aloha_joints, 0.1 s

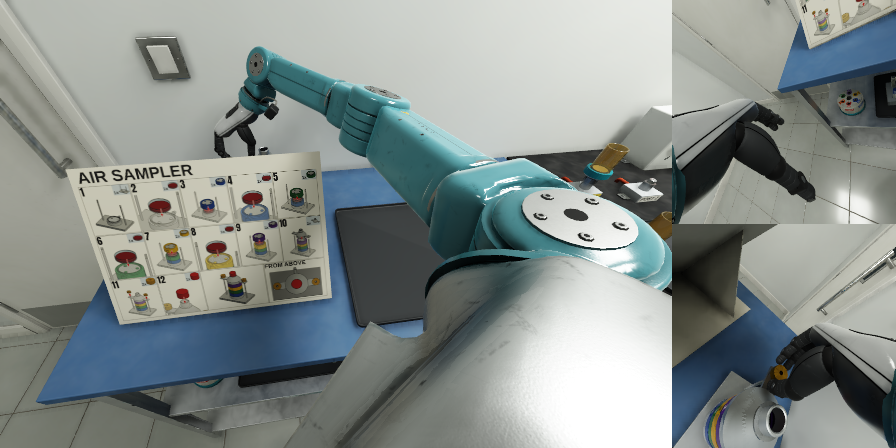R joints 90 40 -69 39 102 -70 -51, 654 -373 1003, 0 0 -100, 72 70 0, 27, tips 15 26 125, 21 68 126, 4 68 126. L joints 5 10 -13 144 0 -106 16, 364 196 892, -6 0 -100, -100 0 6, 96, tips 15 12 123, 21 -106 124, 4 -106 125. Torso joints 305. Base. Head -53 46. Camera 118 -64 1361, 42 -55 -72, -80 -61 0
[0.080, 0.174, -0.218, 2.511, 0.007, -1.857, 0.279, 1.00, 0.015, 0.012, 0.123, 0.021, -0.106, 0.124, 0.004, -0.106, 0.125, 1.564, 0.700, -1.207, 0.680, 1.775, -1.228, -0.884, 0.29, 0.015, 0.026, 0.125, 0.021, 0.068, 0.126, 0.004, 0.068, 0.126, 0.305, 0.000, 0.000, 0.000, -0.919, 0.801]

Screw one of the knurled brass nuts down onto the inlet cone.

[0.080, 0.174, -0.219, 2.511, 0.007, -1.857, 0.279, 1.00, 0.015, 0.012, 0.123, 0.021, -0.106, 0.124, 0.004, -0.106, 0.125, 1.562, 0.707, -1.208, 0.694, 1.769, -1.217, -0.861, 0.20, 0.015, 0.032, 0.125, 0.021, 0.062, 0.126, 0.004, 0.062, 0.126, 0.305, 0.000, 0.000, 0.000, -0.919, 0.801]
